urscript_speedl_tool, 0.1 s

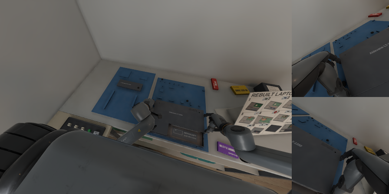R 375 596 195, -10 99 6, 37 -2 93, 64, tips 17 -10 122, 28 96 126, 6 44 75, -13 40 67. L 38 598 288, 14 99 -1, -18 2 -98, 62, tips 18 8 122, 28 -96 126, 6 -44 75, -13 -40 67. Base. Head 15 57. Camera 641, 0 84 55, 100 0 0

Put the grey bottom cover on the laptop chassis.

speedl(in_tool([-0.002, -0.002, 0.028, 0.00, 0.00, 0.00]), a=5) # right
rq_move(87) # right
set_thumb([0.000, 0.000, 0.000]) # right
set_index([0.000, 0.000, 0.000]) # right
set_middle([0.000, 0.000, 0.000]) # right
set_ring([0.000, 0.000, 0.000]) # right
speedl(in_tool([-0.007, 0.001, 0.024, 0.00, 0.00, 0.00]), a=5) # left
rq_move(93) # left
set_thumb([0.000, 0.000, 0.000]) # left
set_index([0.000, 0.000, 0.000]) # left
set_middle([0.000, 0.000, 0.000]) # left
set_ring([0.000, 0.000, 0.000]) # left
set_base([0.000, 0.000, 0.00])
set_head([0.00, 0.00])
